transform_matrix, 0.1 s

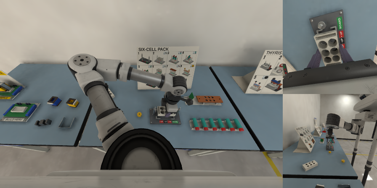R 512 -149 887, 0 1 -100, -100 2 0, 52. Base. Head 0 53. Camera 244 0 1411, 60 0 -80, 0 -100 0
matrix: -0.019 -1.000 -0.001 0.512 -1.000 0.019 0.010 -0.149 -0.010 0.001 -1.000 0.887; gripper: 0.052
base: 0.000 0.000 0.000
head: 0.000 0.926

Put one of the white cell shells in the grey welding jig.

matrix: -0.019 -1.000 0.001 0.511 -1.000 0.019 0.008 -0.148 -0.008 -0.001 -1.000 0.863; gripper: 0.042
head: 0.001 0.924
